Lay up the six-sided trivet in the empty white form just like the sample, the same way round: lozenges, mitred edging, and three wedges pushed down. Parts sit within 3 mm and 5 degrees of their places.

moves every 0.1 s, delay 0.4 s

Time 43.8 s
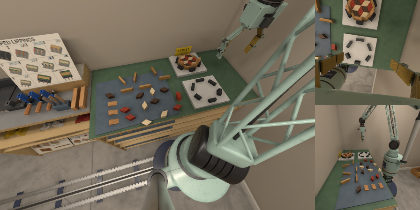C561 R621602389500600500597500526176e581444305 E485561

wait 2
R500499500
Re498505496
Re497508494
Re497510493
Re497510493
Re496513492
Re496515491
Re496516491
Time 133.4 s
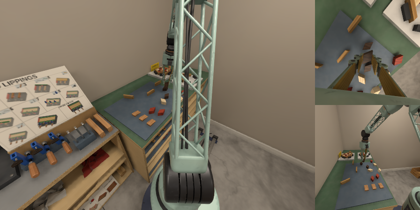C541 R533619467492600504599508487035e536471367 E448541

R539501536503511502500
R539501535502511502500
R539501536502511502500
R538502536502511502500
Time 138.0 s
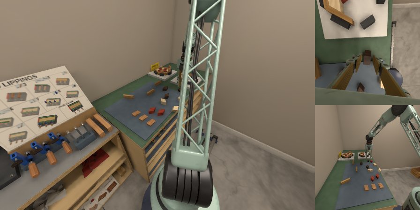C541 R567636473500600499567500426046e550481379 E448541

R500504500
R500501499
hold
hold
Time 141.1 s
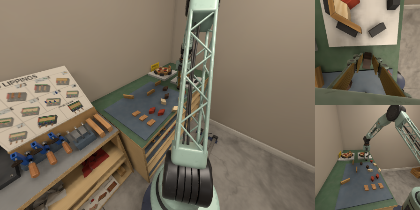C541 R566641484500600500567500426046e550490388 E448541

R500493500500500500504
R500487500
R499483500500497498500
R499485501498494496500
R497489501496491493500
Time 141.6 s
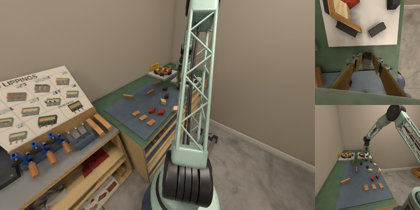C541 R566640484500600500567500426045e550489387 E448541

R496493501495487491500
R494496501493485490500
R493498501493485490500
R492500502492486490500
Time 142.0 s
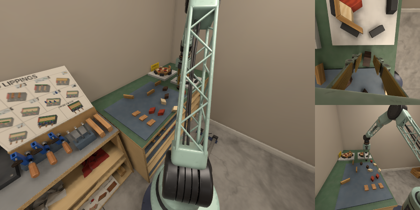C541 R565633484505600498573495432049e547487386 E448541

R492499500491486490500
R493500501491486491500
R493500501491485491500
R492501501490486491500
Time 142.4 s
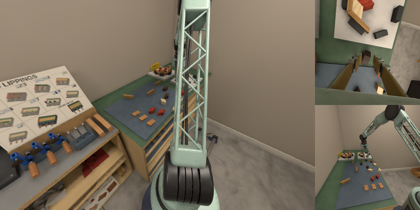C541 R563632484518598492584480449049e539490390 E448541

R492500501490487491500
R493500501489486492500
R492500501488487492500
R492501501488487492500
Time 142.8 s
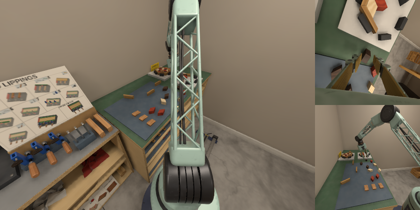C541 R559632485535592484589462475049e531495395 E448541

R492501501488487492500
R492500500487488492500
R492501501486489492500
R493502501486489493500
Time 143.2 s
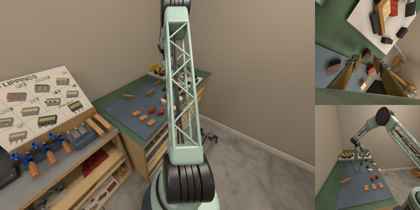C541 R556632485547586479588452497049e522502401 E448541

R493502501486489493500
R493502501485489493500
R493504501485490493500
R495505500486491494500
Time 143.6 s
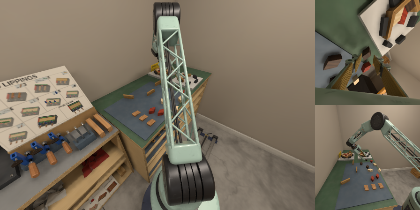C541 R553632485560576473580445523049e514511407 E448541

R496505501487492495500
R498504500490495496500
R499503500494497497500
hold
